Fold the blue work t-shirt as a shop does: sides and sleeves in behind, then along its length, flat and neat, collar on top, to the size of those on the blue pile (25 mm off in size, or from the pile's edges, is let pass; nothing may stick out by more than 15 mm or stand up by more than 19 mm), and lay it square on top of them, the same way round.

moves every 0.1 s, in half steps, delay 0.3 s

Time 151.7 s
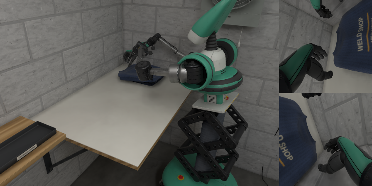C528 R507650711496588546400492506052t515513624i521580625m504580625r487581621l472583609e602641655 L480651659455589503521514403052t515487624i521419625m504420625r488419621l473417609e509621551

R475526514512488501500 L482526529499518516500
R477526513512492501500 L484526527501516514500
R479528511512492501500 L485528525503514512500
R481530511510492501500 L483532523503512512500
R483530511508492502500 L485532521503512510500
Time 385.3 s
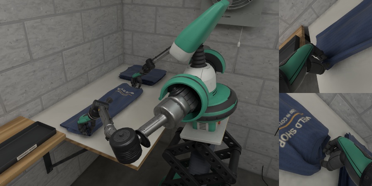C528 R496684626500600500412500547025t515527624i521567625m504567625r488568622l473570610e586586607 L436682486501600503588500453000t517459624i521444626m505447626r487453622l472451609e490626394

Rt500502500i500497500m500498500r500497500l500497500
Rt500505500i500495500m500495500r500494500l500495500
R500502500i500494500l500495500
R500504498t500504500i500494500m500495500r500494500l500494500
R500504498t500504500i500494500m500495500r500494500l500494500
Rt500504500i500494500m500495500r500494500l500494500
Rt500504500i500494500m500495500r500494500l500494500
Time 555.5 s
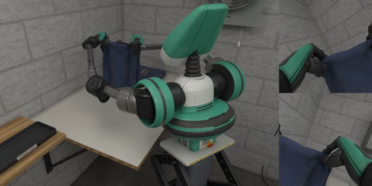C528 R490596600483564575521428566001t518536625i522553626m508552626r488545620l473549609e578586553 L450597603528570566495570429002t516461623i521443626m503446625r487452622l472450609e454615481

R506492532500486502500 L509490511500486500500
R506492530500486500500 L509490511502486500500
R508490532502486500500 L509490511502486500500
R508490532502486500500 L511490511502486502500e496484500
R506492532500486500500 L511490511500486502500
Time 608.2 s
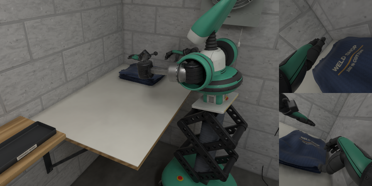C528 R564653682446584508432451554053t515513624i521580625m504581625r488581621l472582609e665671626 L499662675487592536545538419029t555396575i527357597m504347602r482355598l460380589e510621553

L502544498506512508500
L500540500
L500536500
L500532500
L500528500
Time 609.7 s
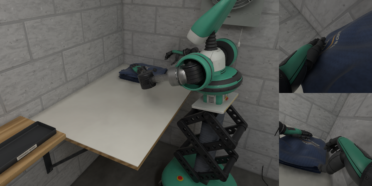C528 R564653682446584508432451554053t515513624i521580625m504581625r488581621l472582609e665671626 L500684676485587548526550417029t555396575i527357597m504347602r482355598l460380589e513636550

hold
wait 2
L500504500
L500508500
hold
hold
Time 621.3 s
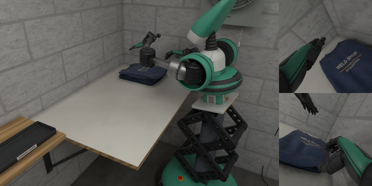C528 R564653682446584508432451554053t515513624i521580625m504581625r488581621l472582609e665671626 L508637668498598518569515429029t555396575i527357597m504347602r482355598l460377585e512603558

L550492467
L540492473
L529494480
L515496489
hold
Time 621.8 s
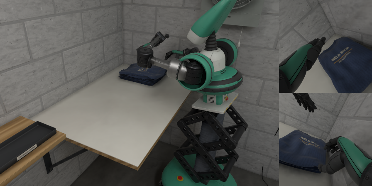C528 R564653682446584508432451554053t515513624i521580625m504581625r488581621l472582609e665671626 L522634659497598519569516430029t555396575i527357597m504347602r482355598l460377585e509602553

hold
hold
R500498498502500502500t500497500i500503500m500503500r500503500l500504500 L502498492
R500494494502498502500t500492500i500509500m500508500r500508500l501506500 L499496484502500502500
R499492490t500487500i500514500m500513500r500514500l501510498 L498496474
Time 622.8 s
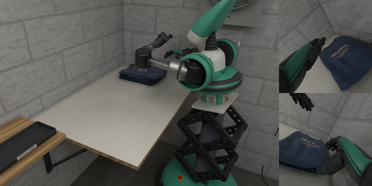C528 R563652680445583507431450553079t515500624i521594625m504593625r488595622l473593608e665671626 L525633651496598520569517430029t555396575i527357597m504347602r482355598l460377585e506602548

R497488484502494502500l500501500 L497494458500500502500e486502467
R497488484500494502500 L495494458500500502500e488498467
R497488484500494502500 L495494458502500502500
R497486484502496502500l500501499 L497492458502500502500
R497488484502496502500 L498492460502500502500
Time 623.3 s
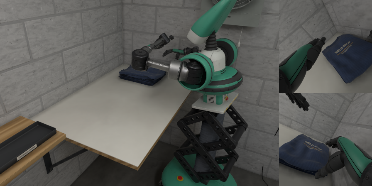C528 R562648676443582506429447547096t515488623i521605625m504606625r488607622l472603603e665671626 L524631640494597522569520430029t555396575i527357597m504347602r482355598l460377585e501601538

R499488486502496502500 L498492464
R499492488502496502500 L498496472500500502500
R500494492500496502500 L499498480
hold
hold
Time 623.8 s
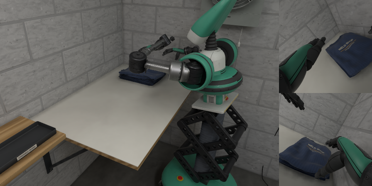C528 R562645672441581505428446544096t515488623i521605624m504606625r488607622l473601604e666670627 L523629629492597525568524431029t555396575i527357597m504347602r482355598l460377585e498601528

hold
hold
hold
hold
hold
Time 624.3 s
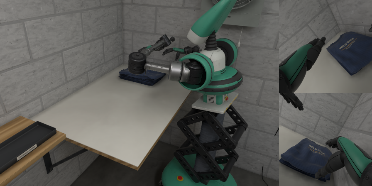C528 R561644671441580504428445542096t515488623i521605624m504606625r488607622l473601604e666670627 L523629626491597524568524431029t555396575i527357597m504347602r482355598l460377585e498601526

hold
hold
hold
hold
hold
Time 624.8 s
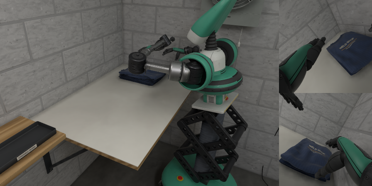C528 R561644671441580504428445542096t515488623i521605624m504606625r488607622l473601604e666670627 L523629626491597524568524431029t555396575i527357597m504347602r482355598l460377585e498601526

hold
hold
hold
hold
hold
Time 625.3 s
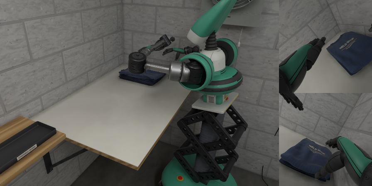C528 R561644671441580504428445542096t515488623i521605624m504606625r488607622l473601604e666670627 L523629627491597524568524431029t555396575i527357597m504347602r482355598l460377585e498601526

done
